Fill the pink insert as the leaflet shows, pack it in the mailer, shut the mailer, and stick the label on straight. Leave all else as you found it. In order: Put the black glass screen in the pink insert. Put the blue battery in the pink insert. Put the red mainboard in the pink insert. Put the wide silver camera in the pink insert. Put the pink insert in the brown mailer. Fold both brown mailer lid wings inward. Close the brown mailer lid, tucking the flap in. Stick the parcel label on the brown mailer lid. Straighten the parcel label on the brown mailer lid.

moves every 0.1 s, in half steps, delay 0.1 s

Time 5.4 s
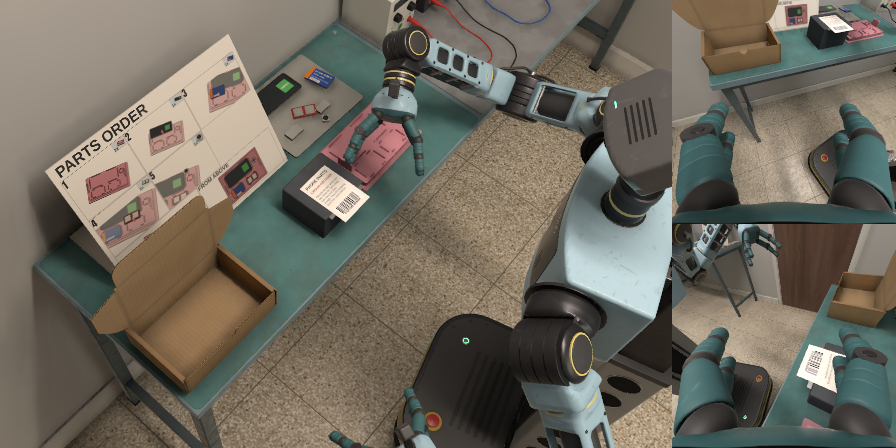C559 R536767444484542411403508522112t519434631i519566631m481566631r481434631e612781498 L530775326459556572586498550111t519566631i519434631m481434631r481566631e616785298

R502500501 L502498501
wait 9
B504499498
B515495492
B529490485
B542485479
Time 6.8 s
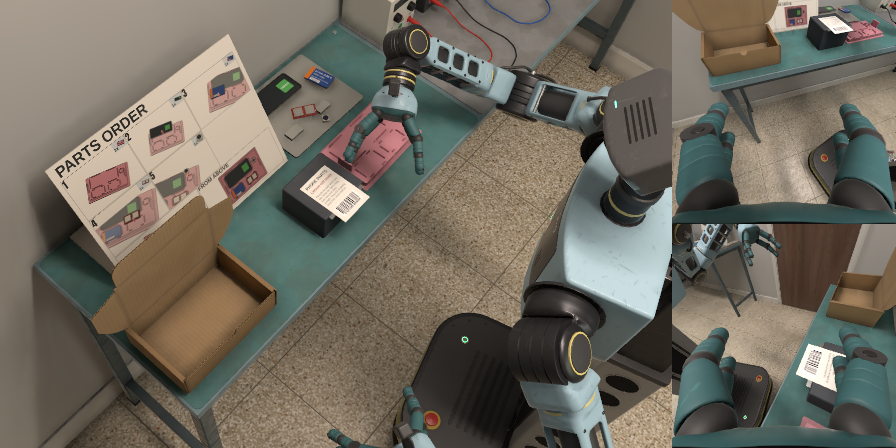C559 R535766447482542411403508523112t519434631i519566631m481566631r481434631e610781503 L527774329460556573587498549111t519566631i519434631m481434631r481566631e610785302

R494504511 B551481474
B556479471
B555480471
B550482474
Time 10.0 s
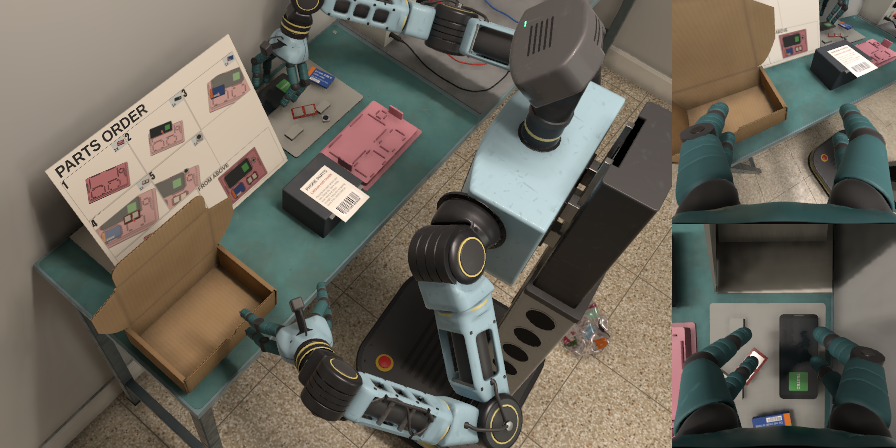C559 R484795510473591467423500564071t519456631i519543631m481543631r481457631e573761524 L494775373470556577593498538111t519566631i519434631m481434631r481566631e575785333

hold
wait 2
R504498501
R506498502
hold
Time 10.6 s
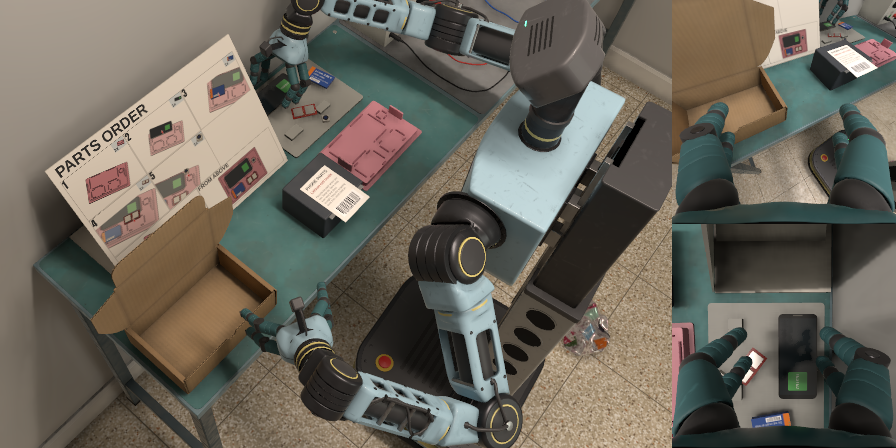C559 R484795510473591468423500564075t519454631i519545631m481545631r481454631e573761524 L494775373470556577593498538111t519566631i519434631m481434631r481566631e575785333

hold
hold
hold
R491524508t500503500i500497500m500497500r500503500
R483548513500502500500t500508500i500489500m500489500r500510500
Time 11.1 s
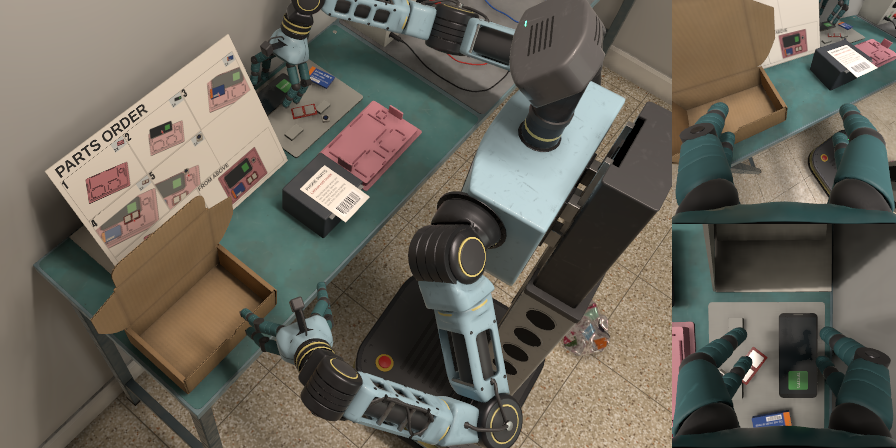C559 R484796510473591468423500564075t519454631i519545631m481545631r481454631e573762524 L494775373470556577593498538111t519566631i519434631m481434631r481566631e575785333

R483562513t500503500i500496500m500496500r500504500
R488556511t500499500i500501500m500501500r500499500
R496538505t500497500
hold
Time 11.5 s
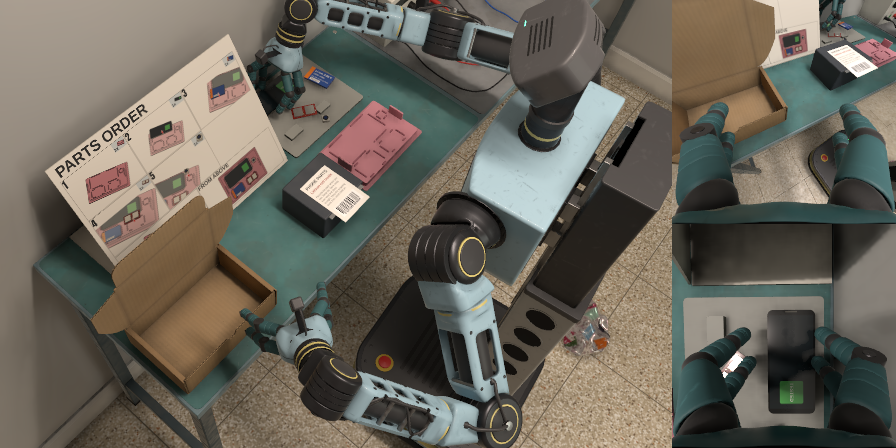C559 R481805512473591468423500564069t519457631i519542631m481542631r481457631e571763521 L494775373470556577593498538111t519566631i519434631m481434631r481566631e575785333

Rm500502500
hold
hold
hold
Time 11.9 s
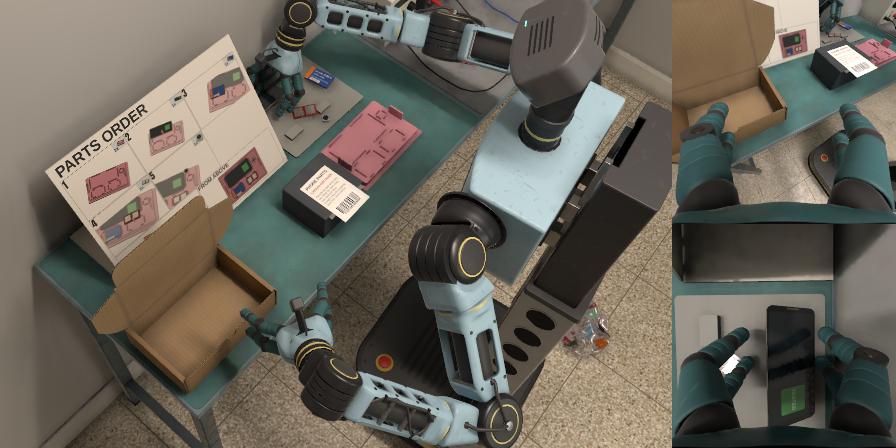C559 R481806512473591468424500564071t519456631i519543631m481544631r481457631e572763521 L494775373470556577593498538111t519566631i519434631m481434631r481566631e575785333

Rr500499499
Rt500503495i500496491m500496491r500504491
R502504501t500505491m500495491
R502508501t500505496i500495499m500494499r500506499
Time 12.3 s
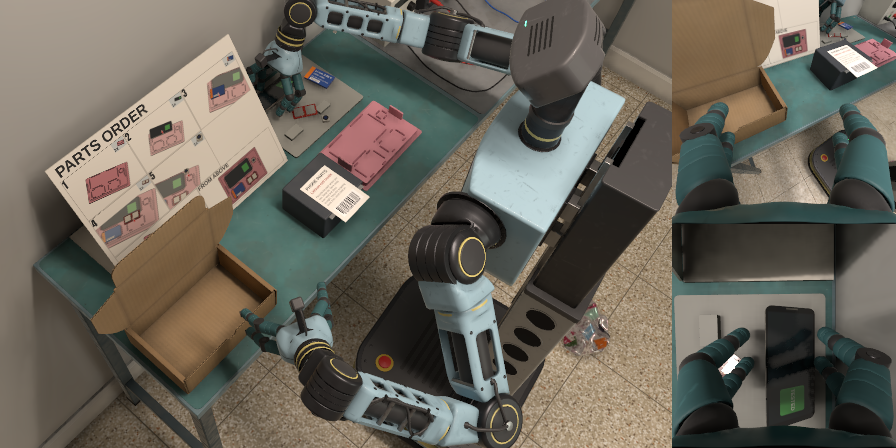C559 R481806512473591468424500564066t519458629i519540628m481541628r481458628e572763521 L494775373470556577593498538111t519566631i519434631m481434631r481566631e575785333

R501508504t500503504i500496505m500496505r500506505
R501510504t500505500i500494499m500494499r500509499
Rt500506497i500492496m500492496r500510496
Rt500506495i500492494m500491494r500512494
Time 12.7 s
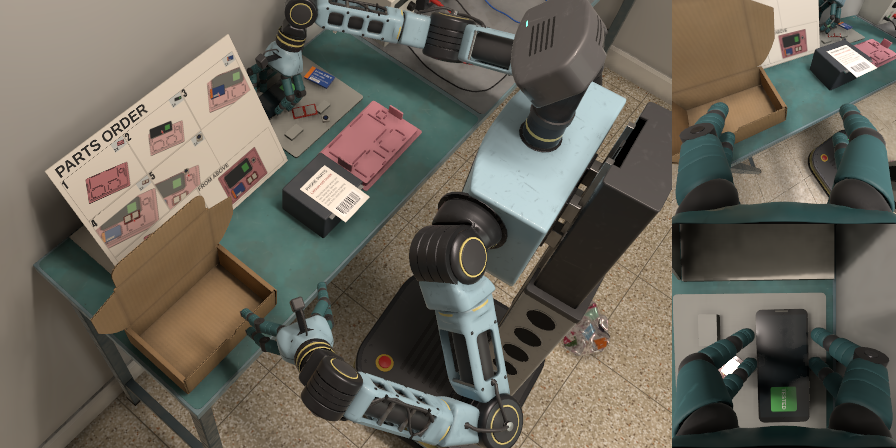C559 R481807512473591468424500564051t519465626i519532626m481536627r481463626e572764521 L494775373470556577593498537111t519566631i519434631m481434631r481566631e575785333

Ri500494496m500490496
Rt500502499i500496498m500490497r500511497
R501504504t500502499i500496499m500489497r500512498
Rt500491502i500514503m500506501r500495502
R501502504m500507501r500494502
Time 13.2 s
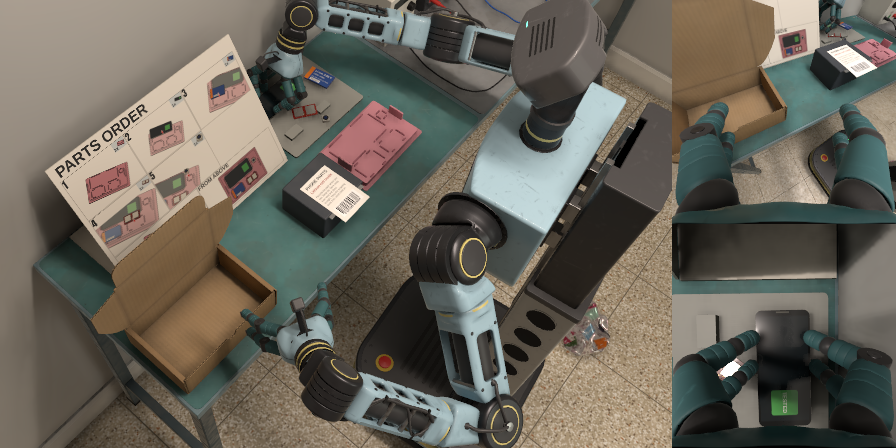C559 R481807511473591469424499565041t519469623i519526623m481535625r481464624e572764521 L495775373470556577593498538111t519566631i519434631m481434631r481566631e575785333

R501500504m500508501r500493502
R501496504m500509501r500493502
R503494503r500493501
R505492504i500504499m500509500
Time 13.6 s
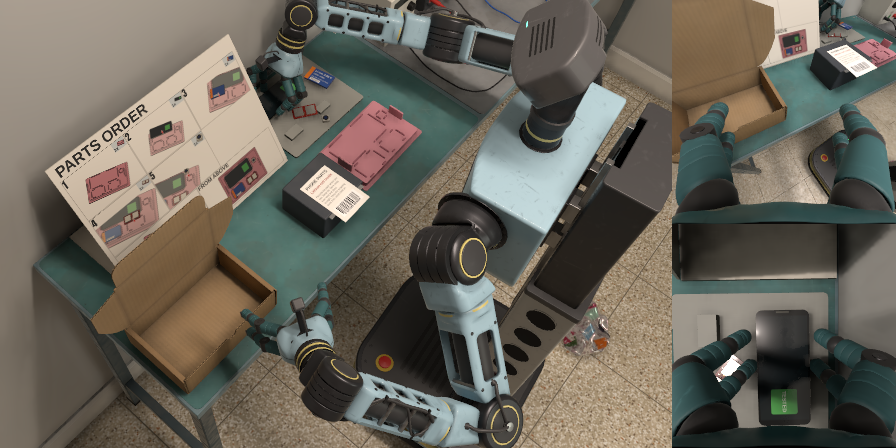C559 R481807512473591468424500565062t519460625i519538626m481538626r481460626e572764521 L495775373470556577593498538111t519566631i519434631m481434631r481566631e575785333

R507490504497498501500i500505499m500508499r500495500
Rr500500499
Rr500502500
R501494503r500503500
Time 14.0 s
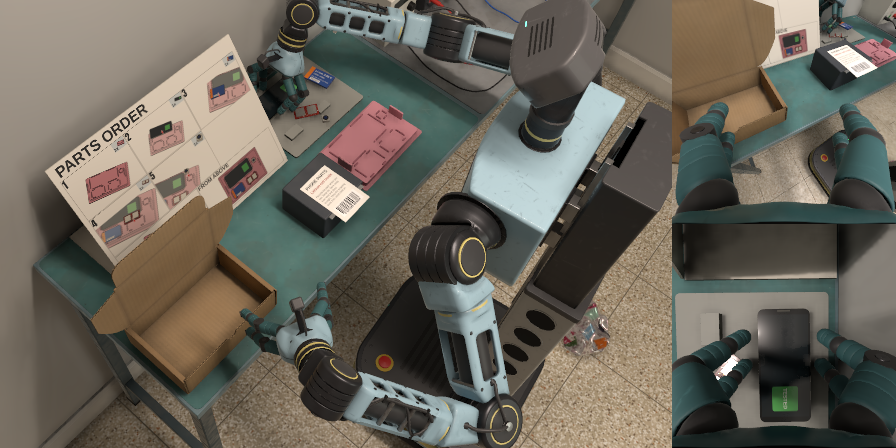C559 R482806512473591468423500564066t519459625i519542626m481543626r481456626e573764522 L494775373470556577593498537111t519566631i519434631m481434631r481566631e575785333

Rm500503499
Rm500502499
hold
Rt500504494i500494492m500494492r500506492
Rt500506492i500493492m500493492
Rm500494493r500506493
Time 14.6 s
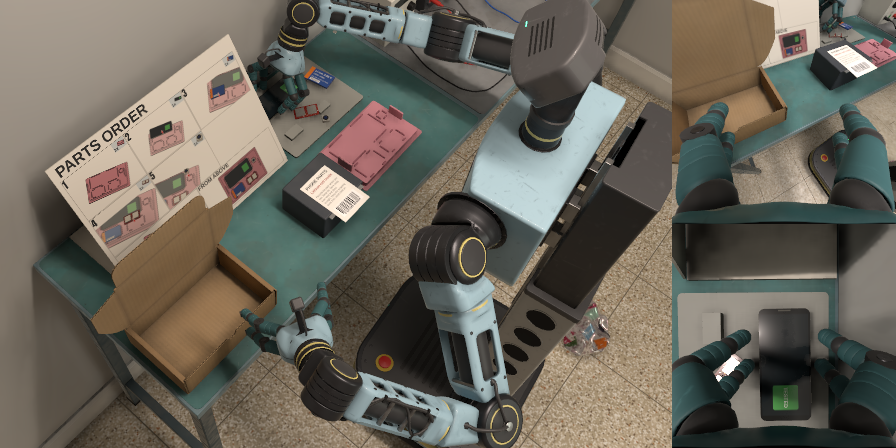C559 R482806512473591467423500564060t519462623i519538623m481539623r481461623e573765522 L494775373470556577593498537111t519566631i519434631m481434631r481566631e575785333

Rt500501500i500499500m500499500r500503500
Rt500504499i500495498m500495498r500507498
Rt500501499i500502498m500502498r500501498
Ri500503497m500502496
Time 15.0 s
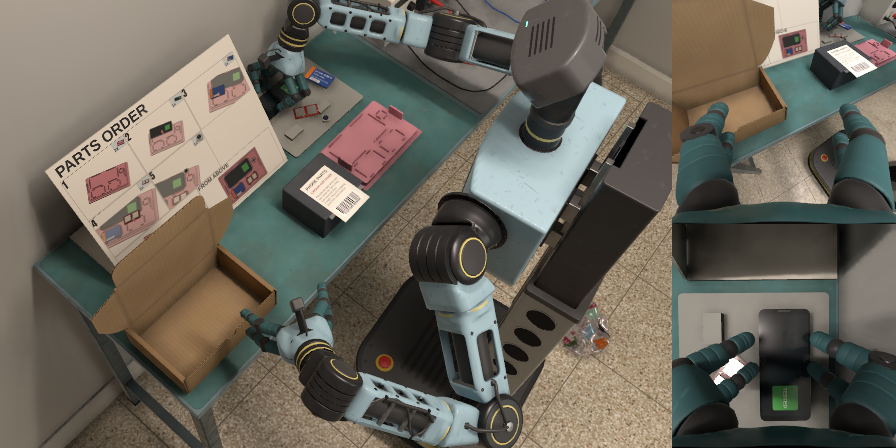C559 R482806512472590468423500564048t519466619i519531619m481531620r481467619e573764522 L494775373470556577593498537111t519566631i519434631m481434631r481566631e575785333

R501500503i500506498m500505497
R499500504i500506499m500506498
R498502506t500499500i500506499
R498504506i500506499m500507499
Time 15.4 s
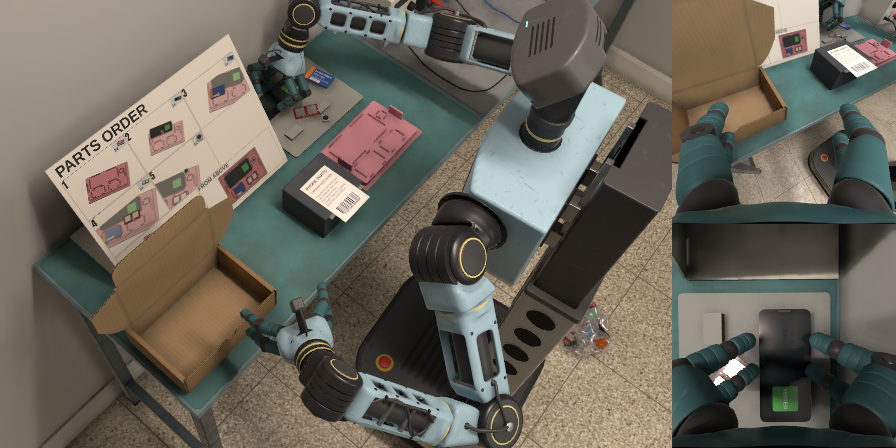C559 R482806511473591468423500564050t519466617i519532617m481532617r481466617e573765522 L495775372470556577593498538111t519566631i519434631m481434631r481566631e575785333

R497506508
R499508508
Rm500506500
Ri500505500
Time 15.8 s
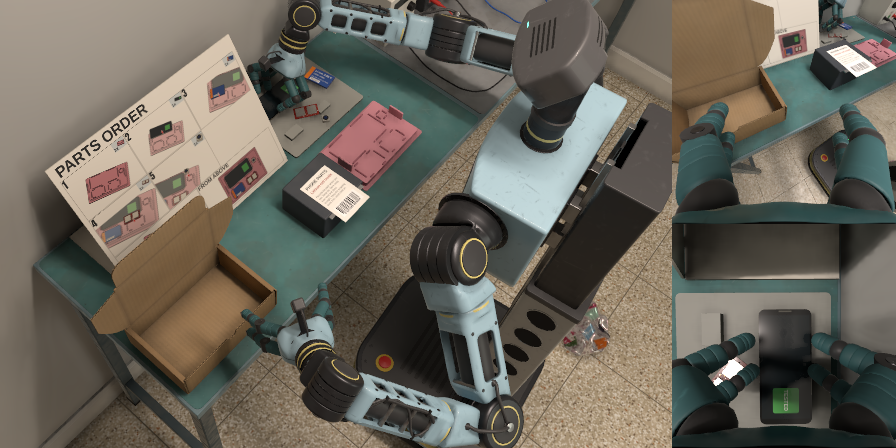C559 R482807511472591468423498564052t519465617i519534617m481533616r481466617e573765522 L495774372470556577593498538111t519566631i519434631m481434631r481566631e575785333

Rm500506500
Rm500506500
Ri500502500
Rt500502499i500498499m500503499r500502499
Rt500507495i500494495m500495495r500506495
Ri500494495m500494495r500506495
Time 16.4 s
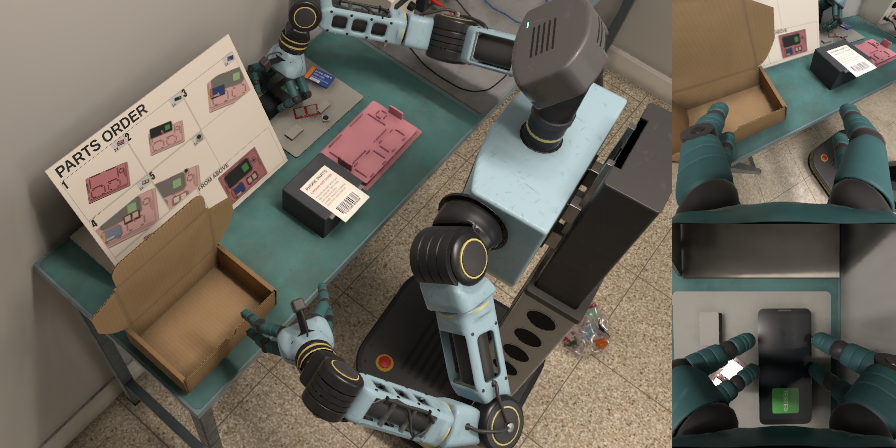C559 R482807511472591469423498564048t519468616i519533616m481533616r481467616e573766522 L495775372470556577593498538111t519566631i519434631m481434631r481566631e575785333

Rt500505495i500495495m500494495r500505495
R498504506t500501500i500498500m500498500r500502500
Rt500502500i500496499m500494498r500506498
Rt500503500i500493499m500491497r500509497
Rt500504499
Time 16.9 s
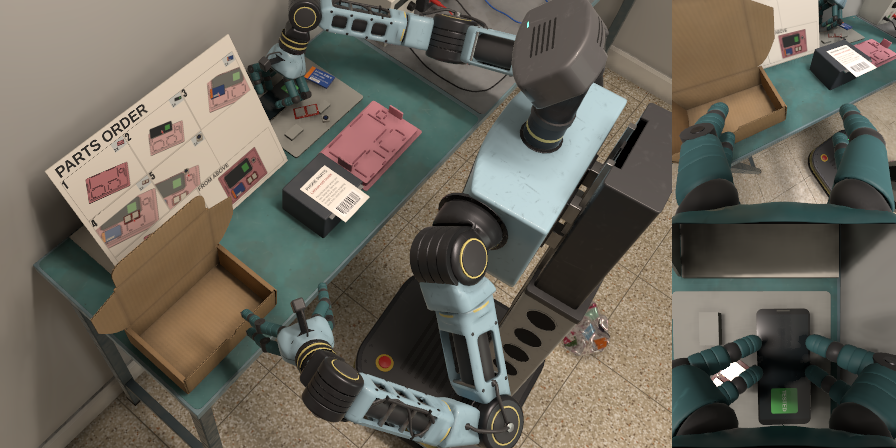C559 R482807511471591469423498564035t519474613i519525612m481530614r481470614e573765522 L495774372470556577593498537111t519566631i519434631m481434631r481566631e575785333

hold
hold
Rt500497499i500505500m500497496r500504496
R500500506m500496496
R500490506m500496495r500505495
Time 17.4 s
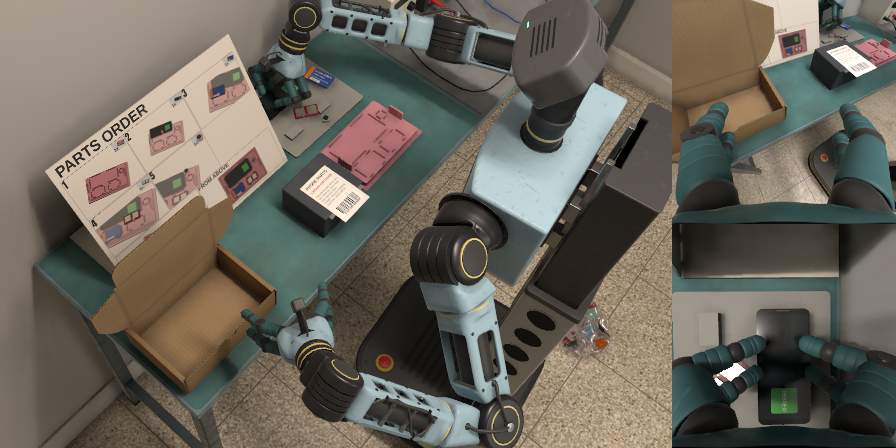C559 R482807511471591469424498564032t519475611i519523611m481530614r481470614e573766522 L495774372470556577593498537111t519566631i519434631m481434631r481566631e575785333

R502470505t500499500m500495495r500505495
R505444504m500494494r500506494
R530432487e518486527
R567444464m500493493r500507493
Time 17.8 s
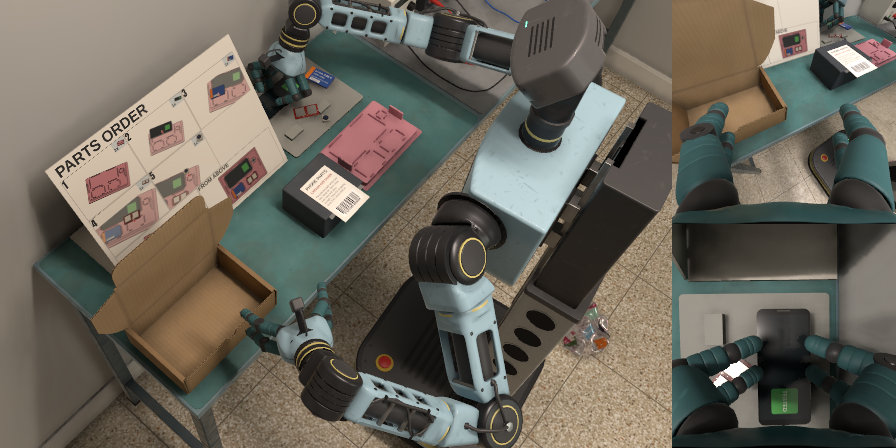C559 R483803511472591468424499565037t519473611i519526611m481530614r481470614e574764523 L494775373470556577593498537111t519566631i519434631m481434631r481566631e575785333

R606466437499496497500m500493492
R630484424m500492492r500508492
R640492419499496497500m500492491
R640498417m500491491r500509491
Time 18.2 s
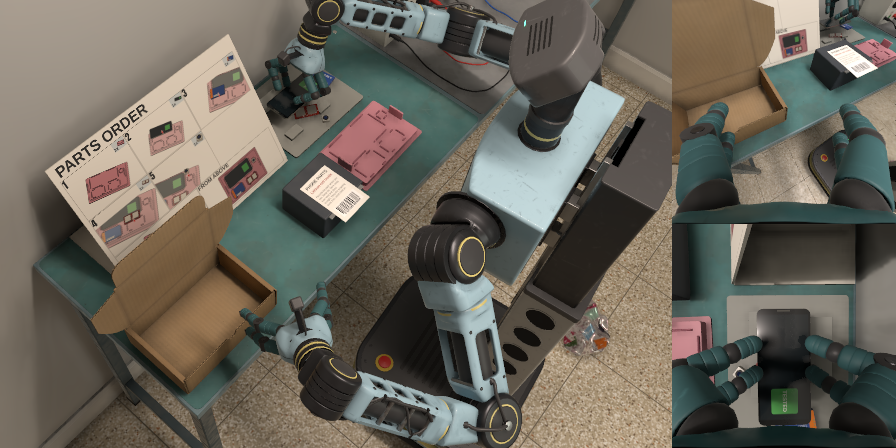C559 R497797503472591468423499564037t519473611i519527611m481530614r481470614e587770531 L494775373470556577593498537111t519566631i519434631m481434631r481566631e575785333

R640502417499496497500m500491490r500509490
R636506418m500490489r500510490
R614522431r500510489
R583542450m500489488r500511489
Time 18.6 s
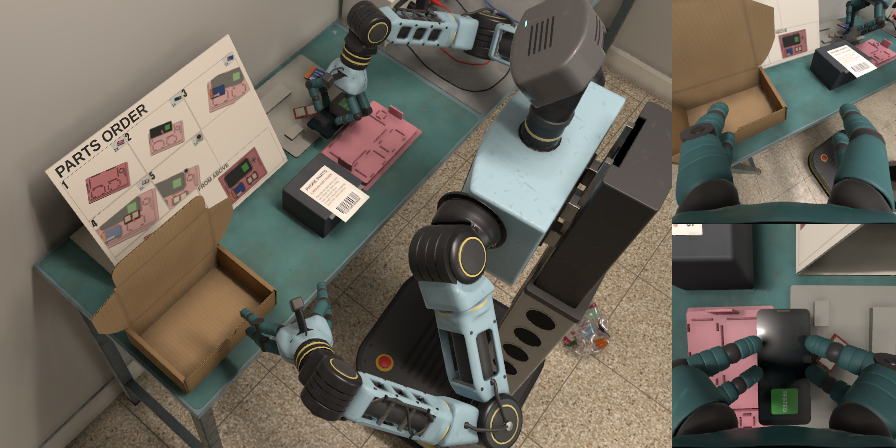C559 R519797490472591468423498563037t519473611i519527611m481530614r481470614e601776535 L494775373470556577593498537111t519566631i519434631m481434631r481566631e575785333

R548546472r500511488
R524532487m500489487r500512487
R510516495498498499500m500488486
R505504498r500512486
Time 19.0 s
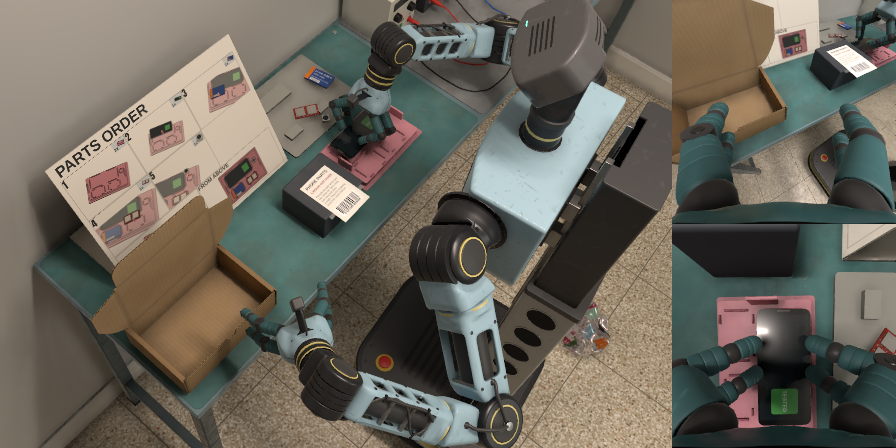C559 R526804485473591468422499563037t519473611i519527611m481530614r481470614e606779535 L494775373470556577593498537111t519566631i519434631m481434631r481566631e575785333

Rr500513486
hold
R502500501
R499504502503500499500
R497510503
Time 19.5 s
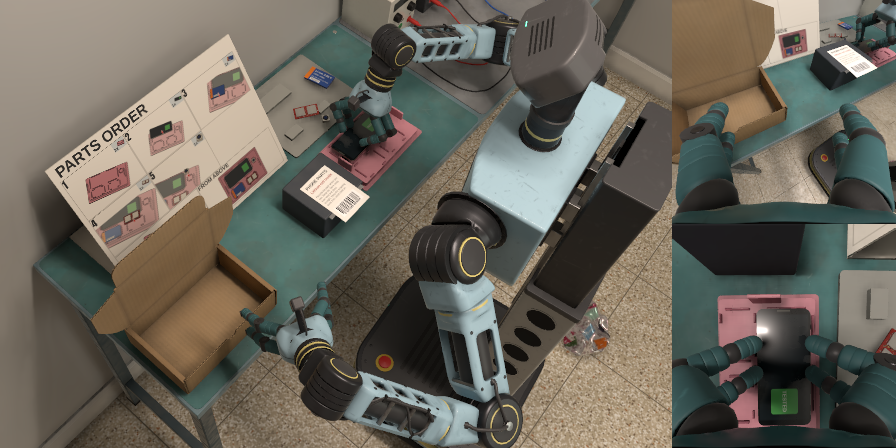C559 R527804485474591467422500562037t519473611i519527611m481530614r481470614e606779535 L494775373470556577593498537111t519566631i519434631m481434631r481566631e575785333

R497514501
R499514502502500501500
Re503496503
R502504501m500487486
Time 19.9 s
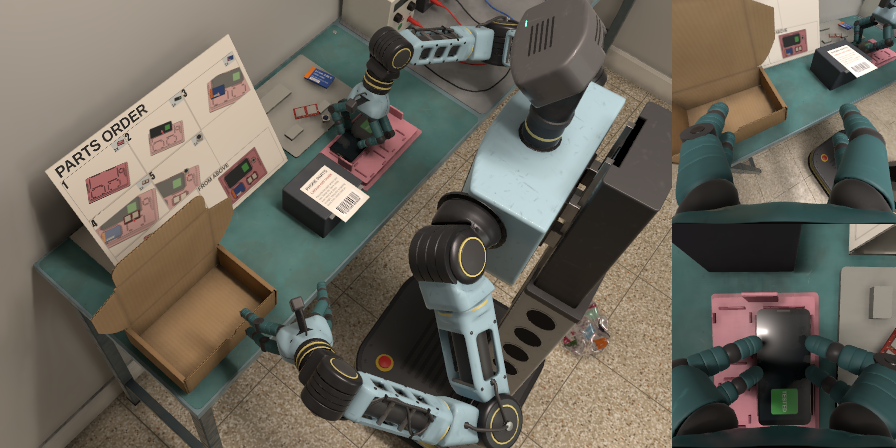C559 R526806485474591468422499562037t519473611i519527611m481530614r481470614e606779535 L494775373470556577593498538111t519566631i519434631m481434631r481566631e575785333

hold
hold
hold
Rt500499501i500502501m500488487r500513487
R503496499t500490509i500512510m500496500r500504500
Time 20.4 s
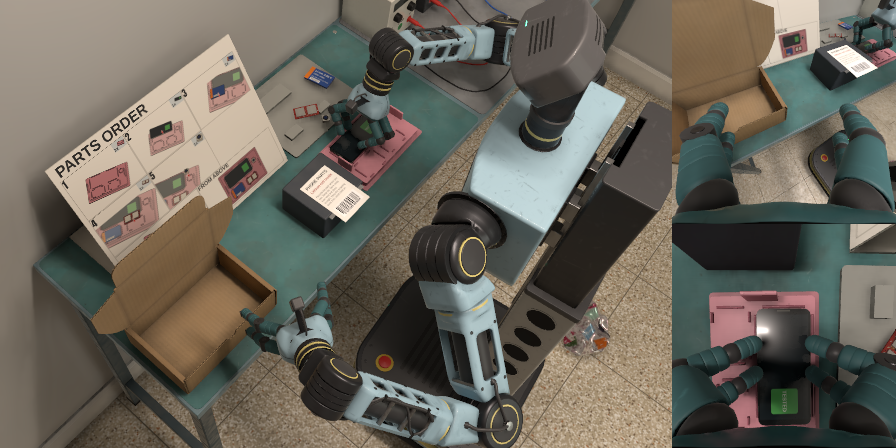C559 R526807485474591468422499562037t519473611i519527611m481530614r481470614e606779535 L494775373470556577593498538111t519566631i519434631m481434631r481566631e575785333

R503494499m500498502r500503502
R502492501t500491508m500500504r500501504
R502490501t500496503m500501505r500500505
R502490501m500503504r500498504
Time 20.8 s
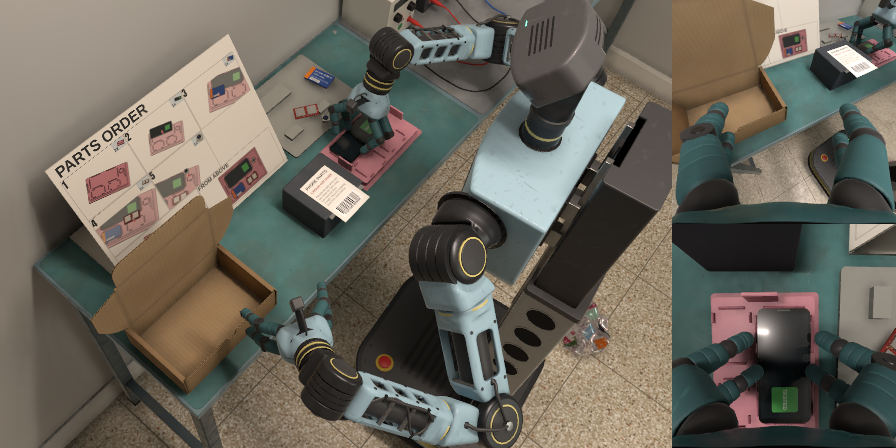C559 R526806485474591468422499562060t519462621i519538621m481530617r481470617e606778535 L494775373470556577593498538111t519566631i519434631m481434631r481566631e575785333

R503490499m500506504r500494504
Rm500507503r500492503
hold
R502498501
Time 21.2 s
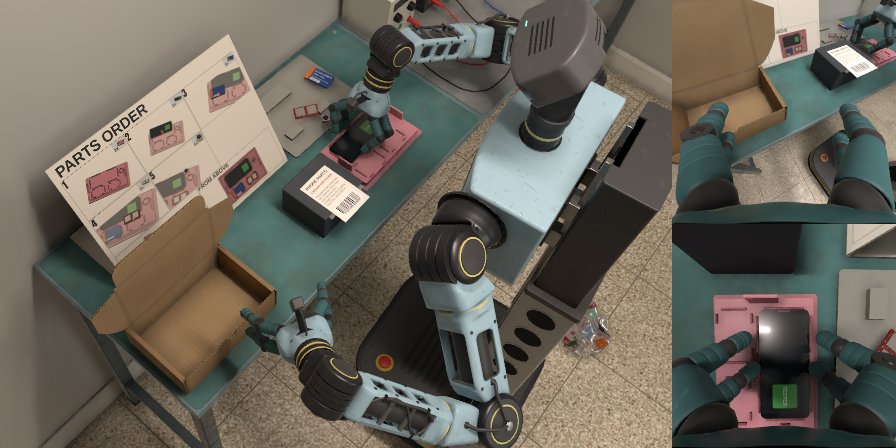C559 R526805485474591468422499562060t519462621i519539621m481537621r481464621e606778535 L494775373470556577593498538111t519566631i519434631m481434631r481566631e575785333

Rm500502500r500498500
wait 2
R502476501t500507494i500493494m500493494r500507494
R501456504500504500500
R493450527499522502500t500506494i500493494m500493494r500506494
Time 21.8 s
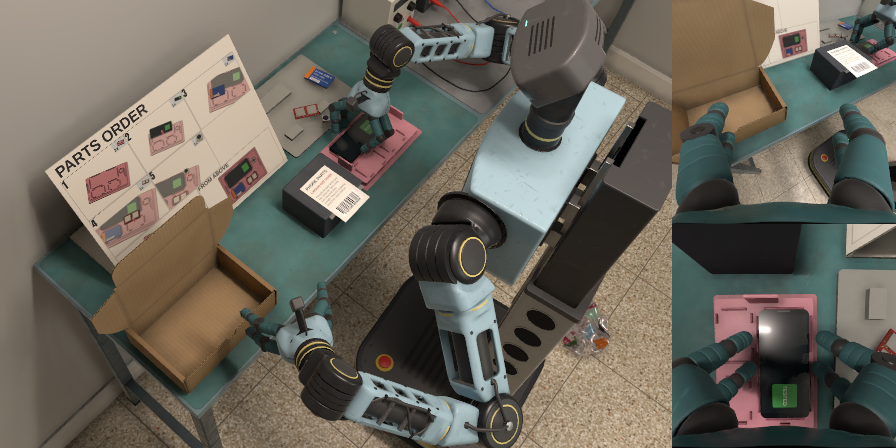C559 R526803485474591468422499562054t519465618i519536619m481535619r481465619e605777535 L494775373470556577593498538111t519566631i519434631m481434631r481566631e575785333

R484460554499546504500t500505495i500494494m500494494r500505494
R475478578499566504500t500502499i500497499m500497499r500503499
R471488591499578504500t500507498i500490497m500490497r500510497
R469496597499584504500t500502499i500497499m500497499r500504499
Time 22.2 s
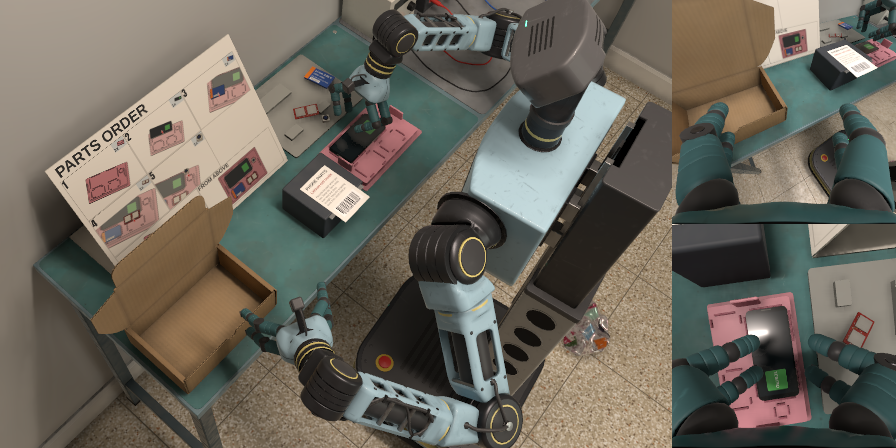C559 R523797494466591475439499579042t519471613i519529614m481529614r481471614e607775537 L494775373470556577593498537111t519566631i519434631m481434631r481566631e575785333

R466498598500586506500t500506497i500491496m500491496r500509496
R466500598500586506500t500498500i500503500m500504500r500497500
R466500598500586506500t500498500i500503500m500504500r500496500
R466500600500588506500
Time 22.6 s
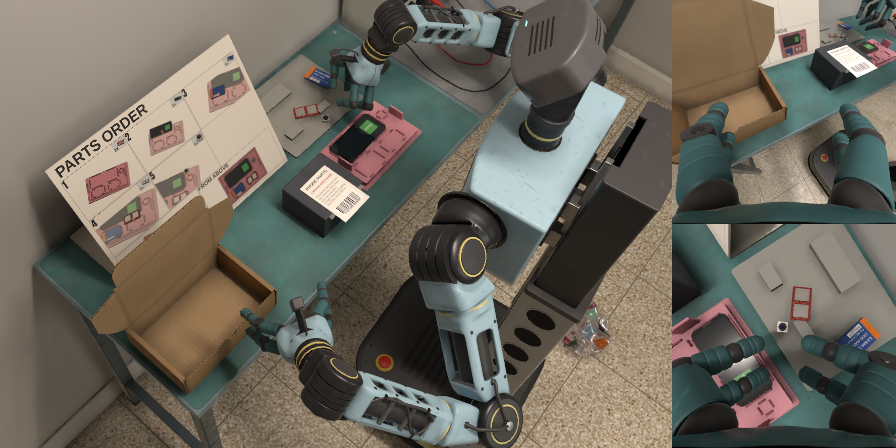C559 R517797510456590493481499598033t519475612i519524612m481524612r481476612e608775537 L494775373470556577593498538111t519566631i519434631m481434631r481566631e575785333

R464500598500588506500i500503500r500497500
R464500598502588507500
R466500594502584505500e463496491
R470506581502572505500
